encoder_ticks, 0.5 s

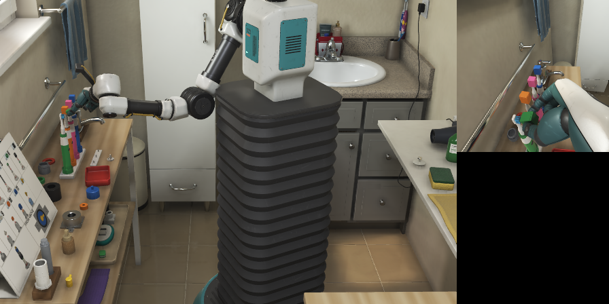R joints 29 -5 76 -58 -84 128, 576 -341 251, 65 -30 -69, -43 -90 -1, 5, tips 15 31 124, 16 59 125, 7 45 63, -11 43 56, -22 42 51. Torso joints 426. Base. Camera 937 1602 1040, -39 -80 -44, -90 44 0
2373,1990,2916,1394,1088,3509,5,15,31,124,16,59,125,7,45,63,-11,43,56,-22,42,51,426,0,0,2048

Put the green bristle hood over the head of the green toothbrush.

2366,1987,2961,1403,1080,3458,0,16,44,121,17,47,121,7,45,62,-11,44,55,-21,41,52,426,0,0,2048
